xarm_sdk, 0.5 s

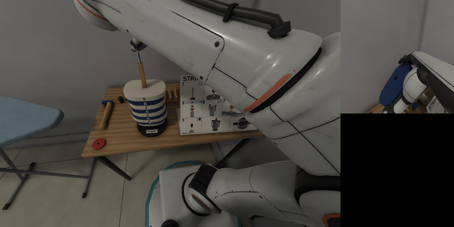R 551 151 401, 68 8 -73, 51 -77 39, 136, tips 21 -27 167, 32 160 171, 6 168 168, -20 181 158, -49 164 133. Base. Camera 17 147 538, 64 -8 -76, -13 -99 0
arm.set_servo_cartesian([550.8, 150.9, 401.4, 152.0, -34.7, 50.0])
arm.set_gripper_position(850)
arm.move_thumb(20.9, -26.7, 167.0)
arm.move_index(31.6, 159.7, 171.1)
arm.move_middle(5.7, 168.4, 168.3)
arm.move_ring(-20.4, 181.3, 158.0)
arm.move_little(-49.1, 164.2, 133.4)
base.move(0.0, 0.0, 0.0)

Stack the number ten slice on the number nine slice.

arm.set_servo_cartesian([470.7, 193.9, 456.4, 143.4, -60.3, 47.2])
arm.move_thumb(20.4, -15.6, 170.9)
arm.move_index(31.6, 159.8, 171.0)
arm.move_middle(6.1, 156.6, 171.8)
arm.move_ring(-20.1, 181.3, 157.2)
arm.move_little(-49.8, 165.9, 131.5)
